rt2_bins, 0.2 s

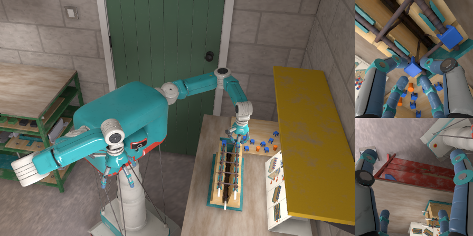R 322 -267 369, 0 1 -100, 0 100 1, 126, tips 0 -73 123, 72 0 123, 0 72 123, -72 0 123. L 427 403 159, 0 0 -100, -84 -54 0, 30, tips 0 22 123, 22 0 123, 0 -22 123, -22 0 123. Base. Camera 1027 -716 1287, -53 58 -62, 73 69 1

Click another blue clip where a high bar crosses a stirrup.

0 128 128 128 128 128 128 0 128 128 128 128 128 128 128 128 128 128 128 128 128 128 124 128 128 128 193 128 128 128 128 128 128 128 128 128 128 128 128 128 128 128
